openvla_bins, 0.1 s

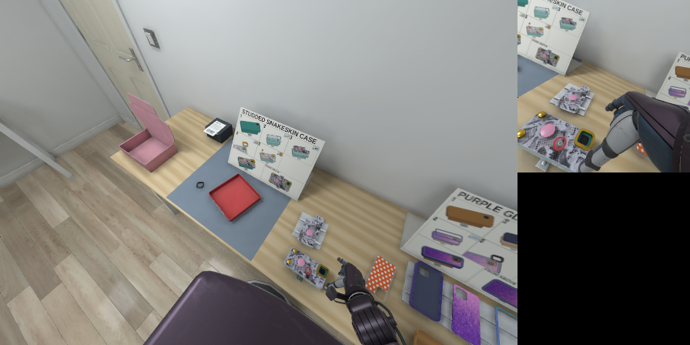R 234 313 570, -27 39 88, 61 -64 47, 60, tips 13 -11 103, 13 88 104, 5 37 62, -8 34 55, -18 33 51. Base. Camera 772, 0 -60 -80

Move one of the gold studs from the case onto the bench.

120 128 133 128 125 116 166 128 132 128 128 123 126 128 128 128 128 128 128 128 128 128 128 128 128
